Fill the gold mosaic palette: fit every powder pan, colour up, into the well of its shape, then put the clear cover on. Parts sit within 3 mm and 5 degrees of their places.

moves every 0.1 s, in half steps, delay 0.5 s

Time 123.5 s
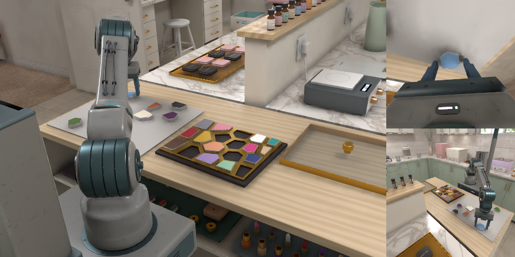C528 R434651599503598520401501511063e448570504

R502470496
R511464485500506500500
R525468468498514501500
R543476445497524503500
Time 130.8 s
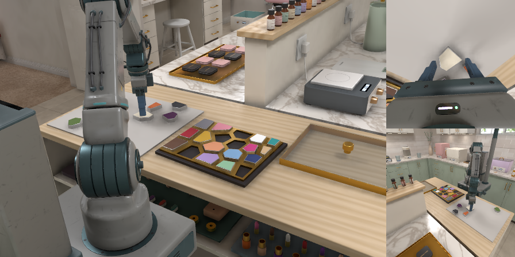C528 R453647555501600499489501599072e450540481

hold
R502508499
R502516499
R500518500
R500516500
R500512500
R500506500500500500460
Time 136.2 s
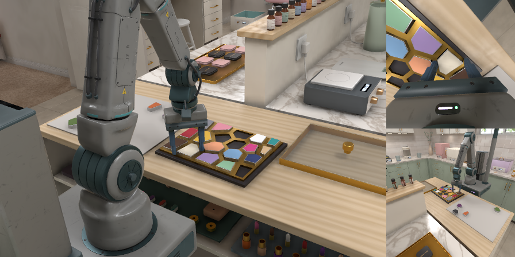C528 R491648489500600500401500484067e468520440

R396498563498532501500
R391500564500534503500
R390500565501534502500
R391498567500532500500
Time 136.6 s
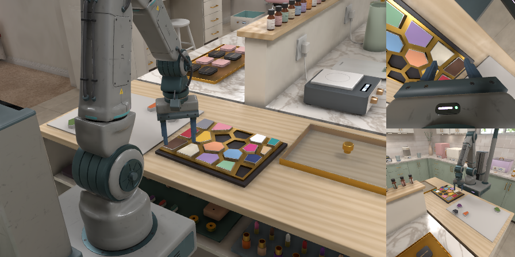C528 R483643494500600500400500492067e464519437

R390500568500532500500
R388500566501534502500
R390498565501534502500
R393498565501534502500
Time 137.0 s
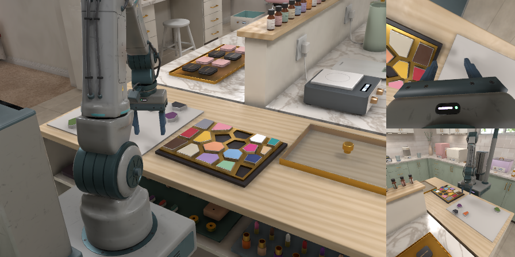C528 R461642508500600499401500516067e460520445

R393500565501534502500
R393502565500532500497
R396506563500530500497
R408512555501528502500
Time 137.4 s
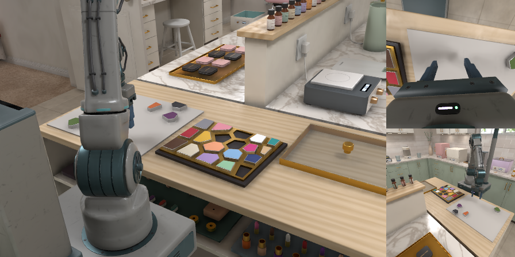C528 R437642523500600499408501540067e454525457

R425516545501524502500
R448516531501516502500
R467514520501510502500
R483508511
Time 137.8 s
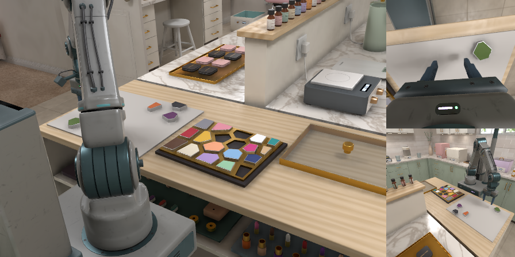C528 R413643537501600499421501561064e443532470

R493504504500502500500
hold
hold
R503498500
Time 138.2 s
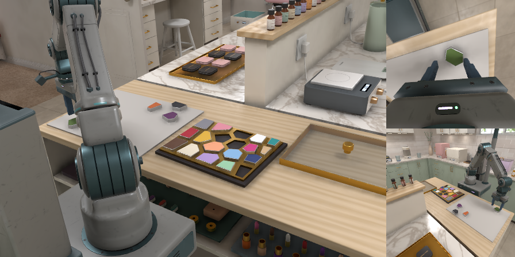C528 R398646546500600499431501573064e434541479

hold
hold
R502508499
R502516499
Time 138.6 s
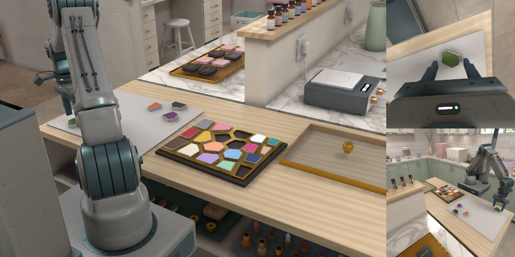C528 R397647547500600499433501574064e432543480

R501520502
R500516500
R500510500
R500504500500500500460
